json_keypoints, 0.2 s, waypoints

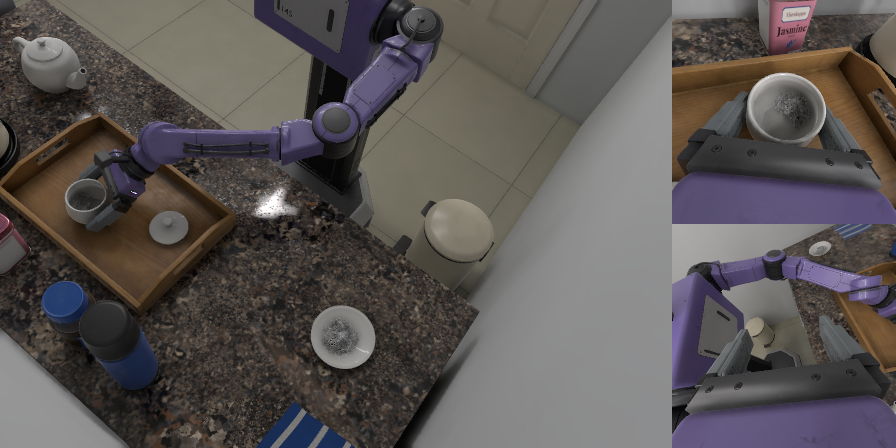R 352 -156 348, 2 84 -54, 98 -11 -14, 94. L 743 -66 40, 74 -34 -57, -42 -91 0, 94. Camera 982 571 1029, -47 -20 -86, -59 79 14
{"right": {"points": [350.0, -257.2, 412.5, 296.2, -149.7, 355.9, 408.4, -162.3, 340.1]}, "left": {"points": [653.9, -25.2, 109.0, 719.1, -118.2, 40.1, 766.9, -14.7, 40.0]}}

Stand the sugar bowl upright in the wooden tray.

{"right": {"points": [350.1, -257.0, 412.5, 296.2, -149.5, 356.0, 408.4, -162.1, 340.1]}, "left": {"points": [644.0, -20.0, 124.5, 709.3, -112.9, 55.5, 757.1, -9.4, 55.6]}}
